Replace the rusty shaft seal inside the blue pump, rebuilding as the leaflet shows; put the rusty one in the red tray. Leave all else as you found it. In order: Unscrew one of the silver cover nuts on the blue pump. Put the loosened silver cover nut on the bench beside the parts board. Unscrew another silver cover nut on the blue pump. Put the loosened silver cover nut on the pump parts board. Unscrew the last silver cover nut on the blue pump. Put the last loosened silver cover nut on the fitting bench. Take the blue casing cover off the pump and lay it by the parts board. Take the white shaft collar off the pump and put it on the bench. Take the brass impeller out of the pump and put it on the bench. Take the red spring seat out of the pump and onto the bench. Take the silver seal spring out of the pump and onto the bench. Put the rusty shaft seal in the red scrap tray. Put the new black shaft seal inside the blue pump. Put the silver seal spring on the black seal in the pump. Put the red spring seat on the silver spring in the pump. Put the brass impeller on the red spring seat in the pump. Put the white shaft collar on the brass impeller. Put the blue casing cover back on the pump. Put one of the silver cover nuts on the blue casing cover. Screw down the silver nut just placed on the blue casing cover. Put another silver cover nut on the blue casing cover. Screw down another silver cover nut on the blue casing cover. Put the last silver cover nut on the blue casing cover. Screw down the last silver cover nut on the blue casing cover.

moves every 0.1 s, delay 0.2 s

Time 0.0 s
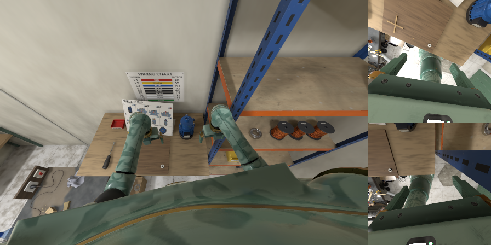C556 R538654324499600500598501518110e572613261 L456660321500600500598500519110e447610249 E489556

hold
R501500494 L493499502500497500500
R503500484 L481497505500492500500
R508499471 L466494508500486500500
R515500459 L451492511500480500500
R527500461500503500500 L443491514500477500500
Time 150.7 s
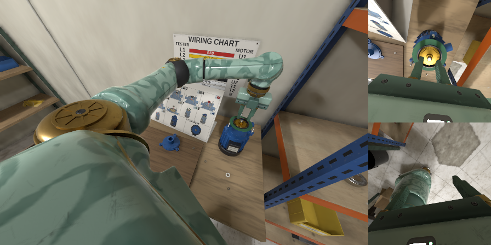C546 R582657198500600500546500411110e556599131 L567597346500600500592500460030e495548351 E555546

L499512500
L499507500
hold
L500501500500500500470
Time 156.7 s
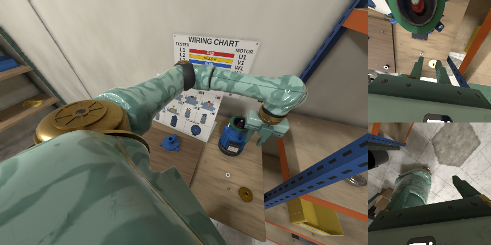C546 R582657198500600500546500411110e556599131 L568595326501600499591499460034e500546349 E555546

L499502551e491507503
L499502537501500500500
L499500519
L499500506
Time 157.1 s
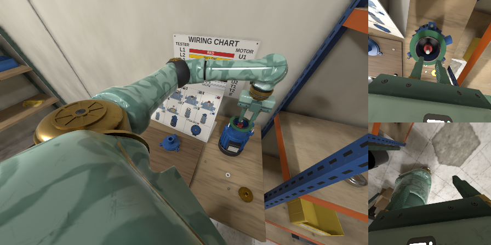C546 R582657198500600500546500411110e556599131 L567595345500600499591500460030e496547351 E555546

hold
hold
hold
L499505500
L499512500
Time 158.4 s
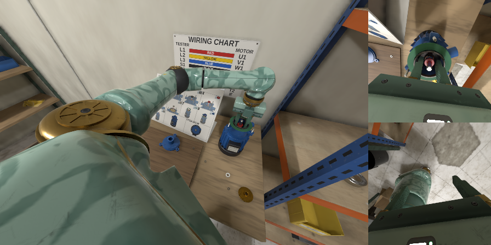C546 R582657198500600500546500411110e556599131 L567606346500600500591500460023e495553350 E555546

L500499499
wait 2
L500493500
L500486500
L500478500
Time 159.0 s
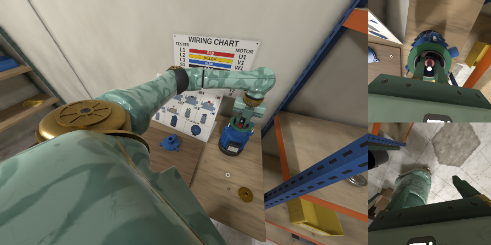C546 R582657198500600500546500411110e556599131 L567605346500600500591500460023e495553350 E555546

L499474497
L499476484
L499483468
L500492453
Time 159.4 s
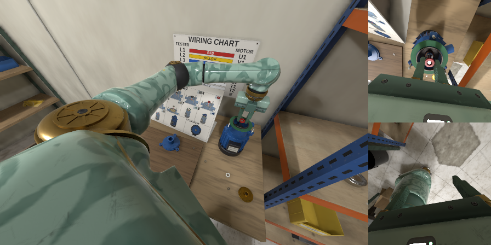C546 R582657198500600500546500411110e556599131 L567597345500600500592500460023e495547351 E555546

L500502445
L499518447
L499532454e513521492
L499543460e512530490
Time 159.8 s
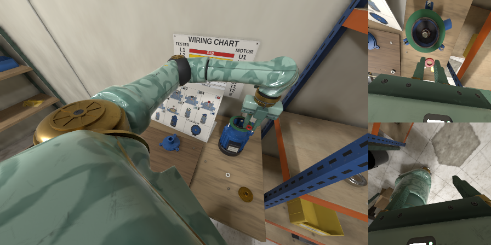C546 R582657198500600500546500411110e556599131 L567597322500600501592500460023e500546349 E555546

L499549465e511533488
L499552469
L499551475
L499549485
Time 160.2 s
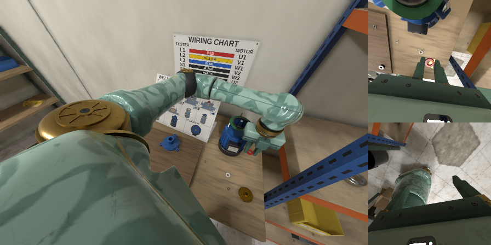C546 R582657198500600500546500411110e556599131 L566617307499600500592501460023e505559344 E555546

L500546495
L500544500
L500542501
L499537501
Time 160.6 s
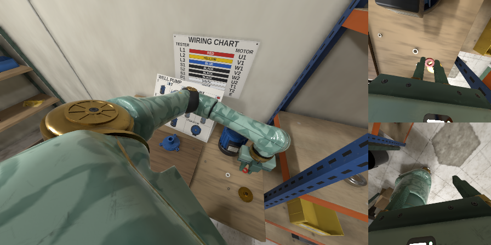C546 R582657198500600500546500411110e556599131 L566635303499600499592501460023e505571339 E555546

L499529501
L500518501
L500508501
L500503500
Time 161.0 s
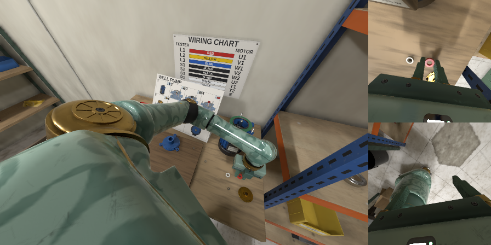C546 R582657198500600500546500411110e556599131 L566650303500600499592500460023e504578336 E555546

hold
hold
L500500500
L500499500500500500515
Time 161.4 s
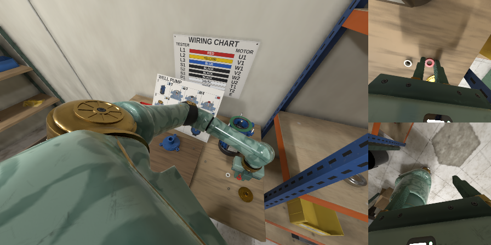C546 R582657198500600500546500411110e556599131 L566651303500600500592500460023e505579336 E555546

L500499500500500500512
hold
hold
hold
hold
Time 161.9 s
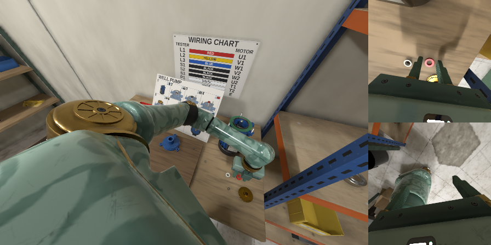C546 R582657198500600500546500411110e556599131 L566650303500600500592500460035e504578336 E555546

L499490500
L499478500
L500465499
L500456499
L500451501
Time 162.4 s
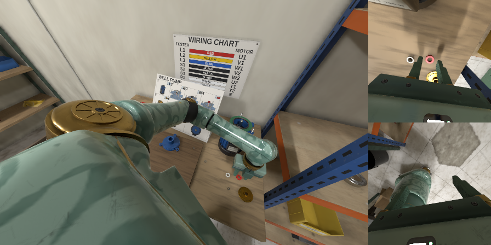C546 R582657198500600500546500411110e556599131 L566639302500600500591500460035e505574338 E555546

L500450503
L500449511
L500448520500500501503e496470512
L501448528
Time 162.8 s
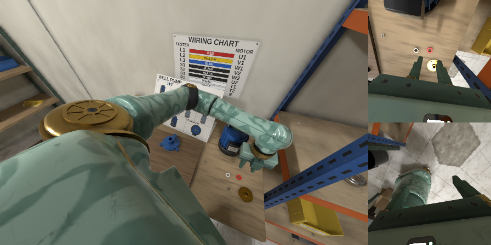C546 R582657198500600500546500411110e556599131 L566618306501600500591500460035e505561344 E555546

L501449535500500501496
L500455541
L500465546500500500500
L501482553
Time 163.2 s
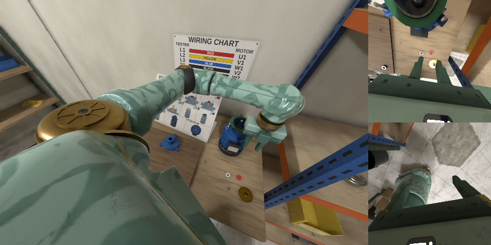C546 R582657198500600500546500411110e556599131 L567598321500600500591500459032e501548349 E555546

L501495557500500500497
L500502549500500500507
L500502535
L500501518
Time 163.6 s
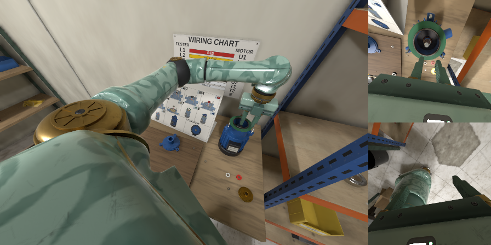C546 R582657198500600500546500411110e556599131 L567596343500600499591500459029e496547351 E555546

L500500506
hold
hold
hold
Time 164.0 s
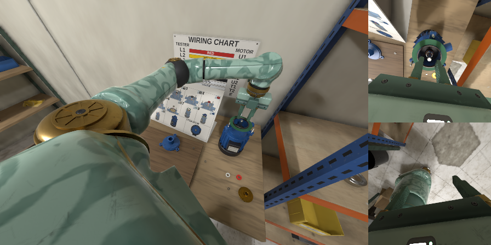C546 R582657198500600500546500411110e556599131 L567596346500600500591500459029e495547351 E555546

L499503499
L499508499
L500516500
L500522500e500516498
L500523500
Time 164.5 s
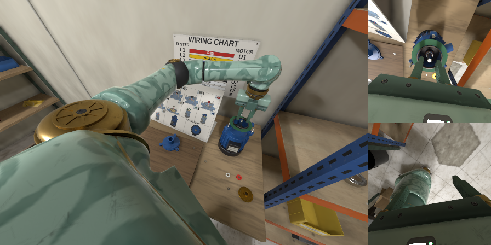C546 R582657198500600500546500411110e556599131 L567601346500600500591500459029e495549351 E555546

L499520500
L499513500
L499507499
hold
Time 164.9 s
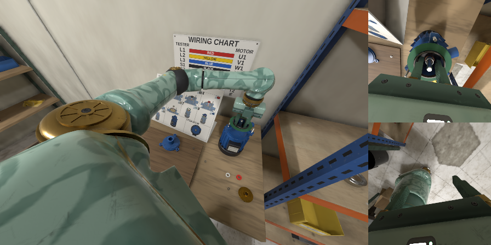C546 R582657198500600500546500411110e556599131 L567608346500600499591500459029e495555350 E555546

L500501500500500500471
L500500500
hold
hold
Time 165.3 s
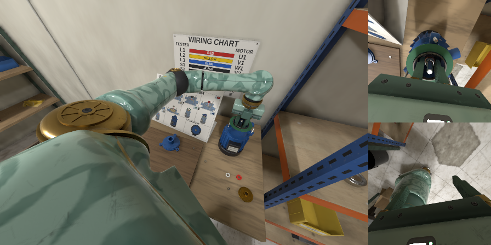C546 R582657198500600500546500411110e556599131 L567609346500600500591500459020e495555350 E555546

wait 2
L500493500
L500485500
L499476500
L499472498
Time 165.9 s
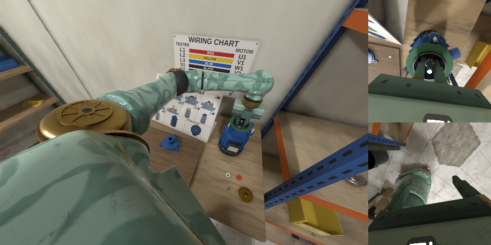C546 R582657198500600500546500411110e556599131 L567606346500600500591500459020e495553350 E555546

L496470494
L491474486
L479486470
L469499456
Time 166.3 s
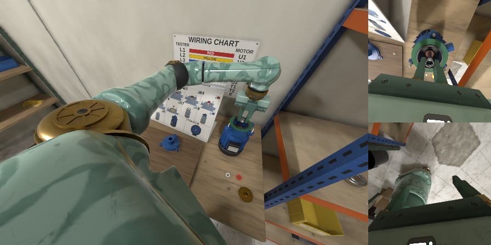C546 R582657198500600500546500411110e556599131 L565594343501600500591499459020e493546352 E555546

L467512452
L469524455e488513502
L473539461e490524500
L477549467e493530497
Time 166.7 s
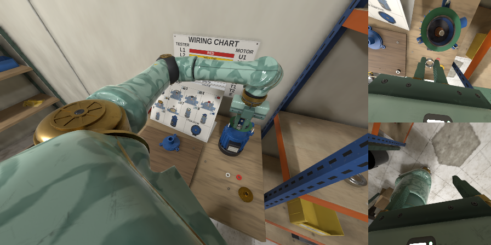C546 R582657198500600500546500411110e556599131 L552598325501600500591500459020e486547354 E555546

L480554471e495533495
L482554474500500500500e495534493
L488551483
L495548493
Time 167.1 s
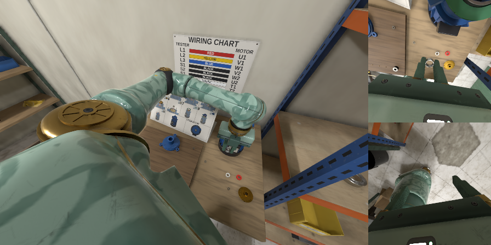C546 R582657198500600500546500411110e556599131 L544620312500600500591500460020e484561352 E555546

L498547498
L500545500
L500538500
L500530500
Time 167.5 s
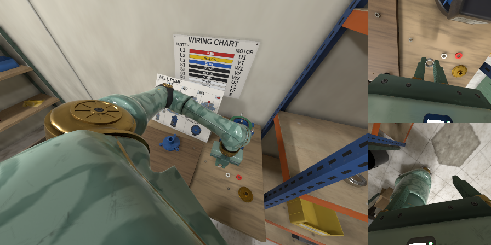C546 R582657198500600500546500411110e556599131 L542641310499600500591501460020e483573348 E555546

L500519500
L500509501
L500503501
hold
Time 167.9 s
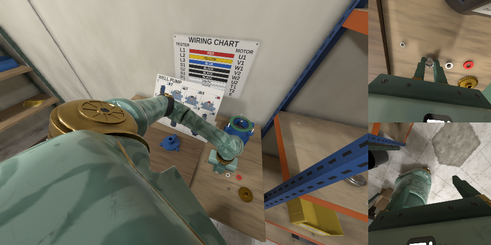C546 R582657198500600500546500411110e556599131 L542650310500600500591500460020e482577346 E555546

hold
L500500500
L500499499500500500514
L500499499500500500512
hold
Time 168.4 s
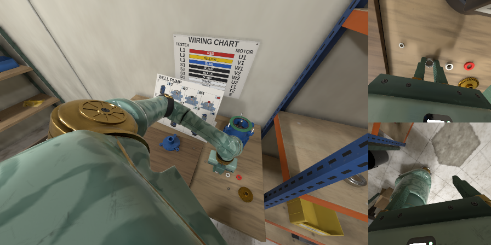C546 R582657198500600500546500411110e556599131 L542650310500600500591500460034e482577346 E555546

hold
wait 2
L500490500
L500478500
L499465500
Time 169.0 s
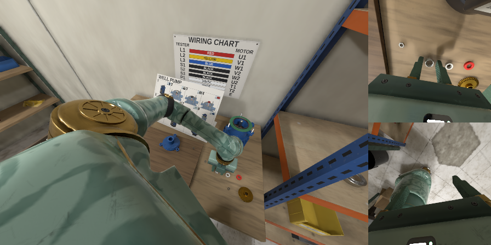C546 R582657198500600500546500411110e556599131 L542649310500600500591500460032e482577346 E555546

L500456500
L501452501
L502451503
L507450510
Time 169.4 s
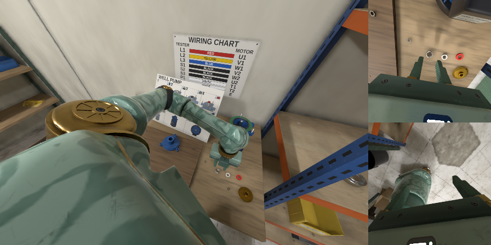C546 R582657198500600500546500411110e556599131 L542631310501600500591499460032e483568350 E555546

L512448518500500501503
L517447525
L520449529500500501495
L522457533
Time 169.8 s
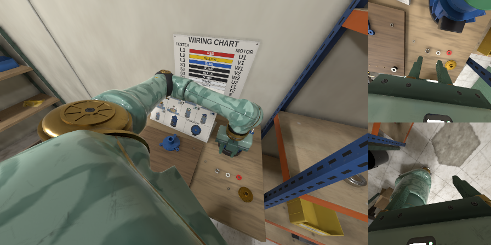C546 R582657198500600500546500411110e556599131 L547609317500600500591500460035e485554354 E555546

L525467537500500500500
L530482543e513496497
L532496546e519505494
L527502540
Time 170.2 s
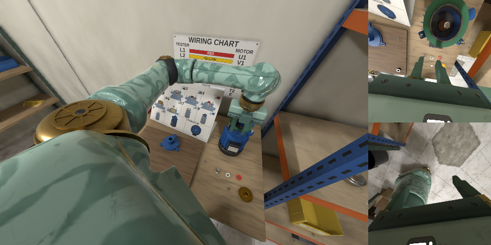C546 R582657198500600500546500411110e556599131 L560595336500600499591500460030e489546353 E555546

L519502529501500499503
L509502515
L503501505501500499496
hold
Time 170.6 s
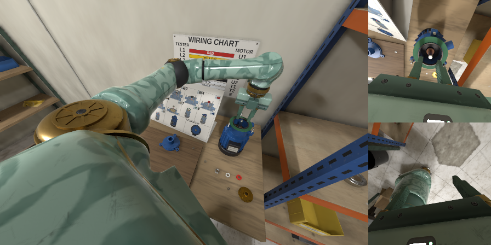C546 R582657198500600500546500411110e556599131 L567596346500600500591500459030e495548351 E555546

hold
hold
hold
L499504499
L500508499
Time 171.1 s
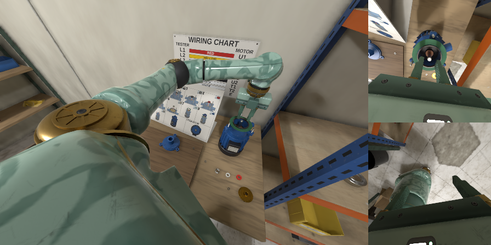C546 R582657198500600500546500411110e556599131 L567596346500600500591500459029e495548351 E555546

L500515500
L500520500
L499523499
L499522499
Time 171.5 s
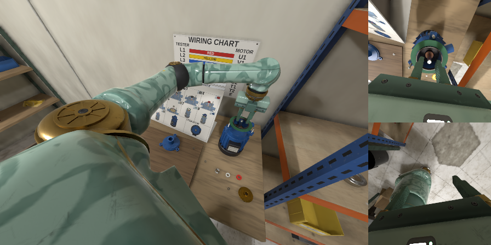C546 R582657198500600500546500411110e556599131 L567602346500600500591500459029e495551351 E555546

L500518500500500500500
L500513500
L500508500
L499505499
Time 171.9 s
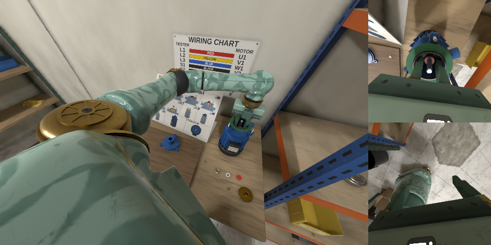C546 R582657198500600500546500411110e556599131 L567610346500600500591500460029e495555350 E555546

hold
L500500500500500500471
hold
hold
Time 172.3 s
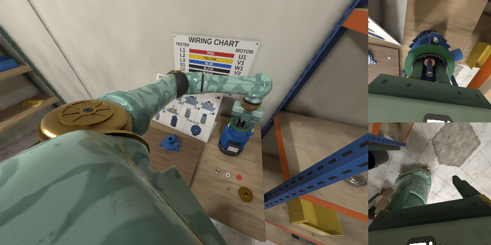C546 R582657198500600500546500411110e556599131 L567611346500600500591500460025e495556350 E555546

hold
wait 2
L500493500
L500486500
L500477500
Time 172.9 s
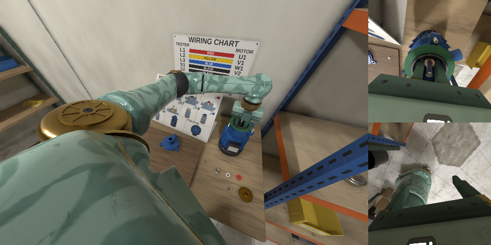C546 R582657198500600500546500411110e556599131 L567610346500600500591500459024e495556350 E555546

L500471500
L500468500
L498468501
L491469505501499500500
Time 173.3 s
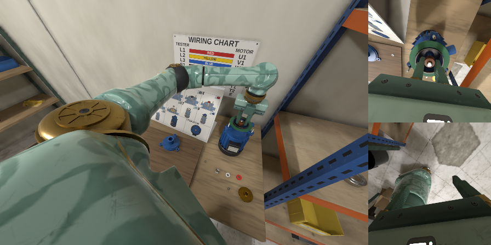C546 R582657198500600500546500411110e556599131 L567597346500600500591500460024e495549351 E555546

L480472511502498499500
L465477520503497499500
L452482527504496499500e454494511
L446486530505495499500
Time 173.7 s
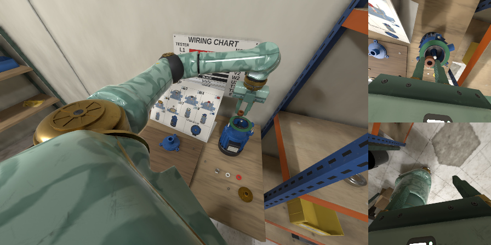C546 R582657198500600500546500411110e556599131 L556586352502600504593500463024e487542354 E555546

L445489531505495499500
L445493531505495499500
L445498532505495499500
L444500532506495499500
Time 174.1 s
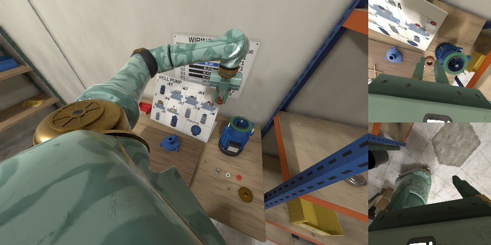C546 R582657198500600500546500411110e556599131 L533582366504599512595499469024e463541357 E555546

L444501532506495499500
L445501531506495500500
L444501531506495500500
L445501531506495500500
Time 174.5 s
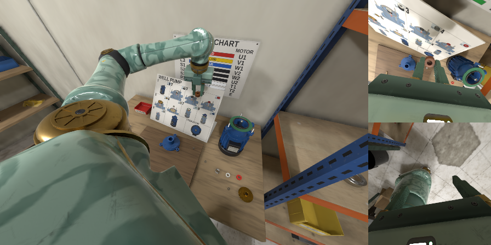C546 R582657198500600500546500411110e556599131 L510583380505598521597500477024e440541352 E555546

L445501531506495499500
L444501531506495499500
L444500531506495499500
L445500531506495500500e473498479
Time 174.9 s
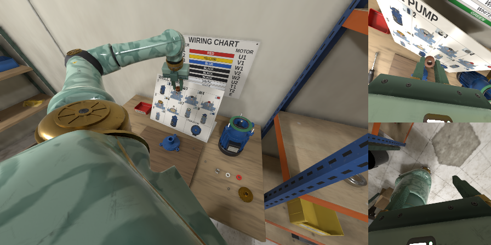C546 R582657198500600500546500411110e556599131 L486583393504596529599501484024e422538343 E555546

L445500532507495500500
L445501532507495499500
L444501531506496499500
L444501530506496499500e486502485
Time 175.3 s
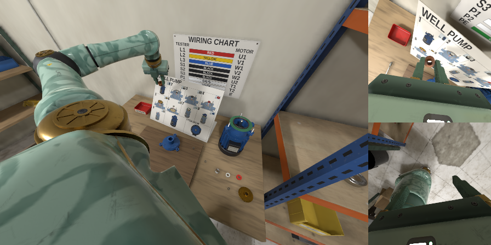C546 R582657198500600500546500411110e556599131 L465584405503593537599501490024e412537335 E555546

L446502530507495499500e491505491
L448510530507495500500e494506494
L451520528506495500500
L462536522505496500500
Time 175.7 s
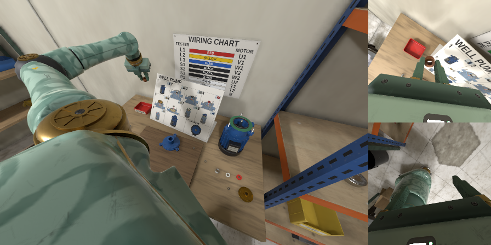C546 R582657198500600500546500411110e556599131 L442586419502589545600500497024e408538330 E555546

L474549514
L486557508502499501500
L492560504502499500500e509510511
L495562503
